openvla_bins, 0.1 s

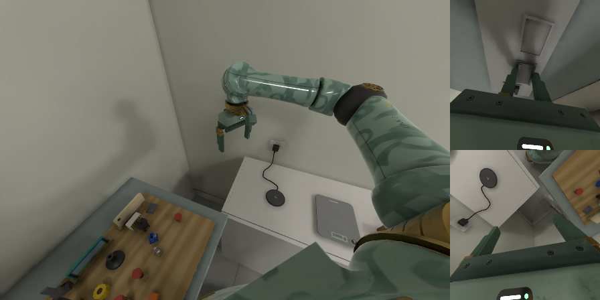R 35 -31 541, 1 75 67, -79 41 -45, 110. L -635 631 238, -1 90 43, 100 2 -2, 31. Base. Camera 1527, 0 -74 -67

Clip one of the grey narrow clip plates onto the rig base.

128 128 128 128 128 128 255 128 129 129 128 128 128 0 128 128 128
